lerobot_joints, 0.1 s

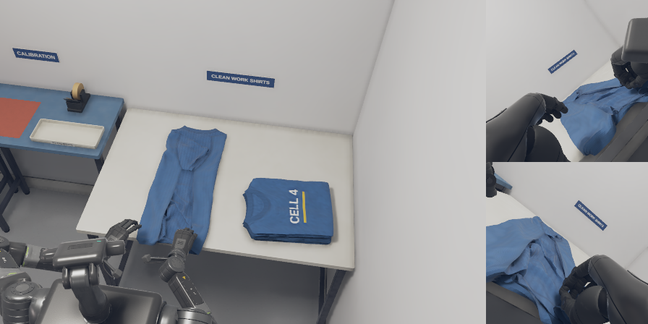R joints 12 12 -42 98 -37 -54 60, 508 -68 828, 50 -1 -87, 86 -4 50, 0, tips 16 50 118, 21 57 123, 4 57 122, -13 60 122, -28 62 109. L joints 59 49 -108 113 -39 -53 112, 461 118 868, 56 -22 -80, -74 29 -61, 91, tips 14 6 125, 21 -100 125, 4 -100 125, -13 -100 122, -28 -99 105. Torso joints 350. Base. Camera -436 -375 2444, 65 6 -76, 14 -99 4
{"right_j1.pos": 12.4, "right_j2.pos": 11.9, "right_j3.pos": -41.8, "right_j4.pos": 97.8, "right_j5.pos": -36.7, "right_j6.pos": -54.2, "right_j7.pos": 60.3, "right_grip.pos": 0, "right_thumb_x.pos": 16.3, "right_thumb_y.pos": 50.0, "right_thumb_z.pos": 117.6, "right_index_x.pos": 21.1, "right_index_y.pos": 57.5, "right_index_z.pos": 123.2, "right_middle_x.pos": 4.0, "right_middle_y.pos": 57.4, "right_middle_z.pos": 122.4, "right_ring_x.pos": -12.6, "right_ring_y.pos": 60.0, "right_ring_z.pos": 122.0, "right_little_x.pos": -28.0, "right_little_y.pos": 61.9, "right_little_z.pos": 109.5, "left_j1.pos": 59.0, "left_j2.pos": 49.2, "left_j3.pos": -107.5, "left_j4.pos": 113.3, "left_j5.pos": -39.2, "left_j6.pos": -52.6, "left_j7.pos": 111.8, "left_grip.pos": 95, "left_thumb_x.pos": 14.5, "left_thumb_y.pos": 6.3, "left_thumb_z.pos": 124.6, "left_index_x.pos": 21.3, "left_index_y.pos": -100.1, "left_index_z.pos": 125.3, "left_middle_x.pos": 4.1, "left_middle_y.pos": -99.5, "left_middle_z.pos": 125.5, "left_ring_x.pos": -13.0, "left_ring_y.pos": -100.0, "left_ring_z.pos": 121.6, "left_little_x.pos": -27.7, "left_little_y.pos": -98.6, "left_little_z.pos": 105.3, "t1.pos": 350.4, "forward.pos": 0.0, "left.pos": 0.0, "turn_left.pos": 0.0}

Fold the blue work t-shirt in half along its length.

{"right_j1.pos": 12.0, "right_j2.pos": 12.0, "right_j3.pos": -41.9, "right_j4.pos": 98.2, "right_j5.pos": -37.1, "right_j6.pos": -54.3, "right_j7.pos": 60.4, "right_grip.pos": 0, "right_thumb_x.pos": 17.3, "right_thumb_y.pos": 57.0, "right_thumb_z.pos": 114.6, "right_index_x.pos": 20.1, "right_index_y.pos": 49.5, "right_index_z.pos": 120.2, "right_middle_x.pos": 4.1, "right_middle_y.pos": 55.4, "right_middle_z.pos": 122.1, "right_ring_x.pos": -12.6, "right_ring_y.pos": 57.0, "right_ring_z.pos": 122.0, "right_little_x.pos": -28.0, "right_little_y.pos": 58.9, "right_little_z.pos": 109.5, "left_j1.pos": 59.2, "left_j2.pos": 46.7, "left_j3.pos": -108.1, "left_j4.pos": 108.6, "left_j5.pos": -40.4, "left_j6.pos": -51.2, "left_j7.pos": 114.3, "left_grip.pos": 98, "left_thumb_x.pos": 15.5, "left_thumb_y.pos": 8.3, "left_thumb_z.pos": 124.6, "left_index_x.pos": 21.4, "left_index_y.pos": -102.1, "left_index_z.pos": 125.3, "left_middle_x.pos": 4.1, "left_middle_y.pos": -102.5, "left_middle_z.pos": 125.5, "left_ring_x.pos": -13.0, "left_ring_y.pos": -103.0, "left_ring_z.pos": 121.6, "left_little_x.pos": -27.7, "left_little_y.pos": -101.6, "left_little_z.pos": 103.3, "t1.pos": 349.4, "forward.pos": 0.2, "left.pos": 0.0, "turn_left.pos": 0.0}
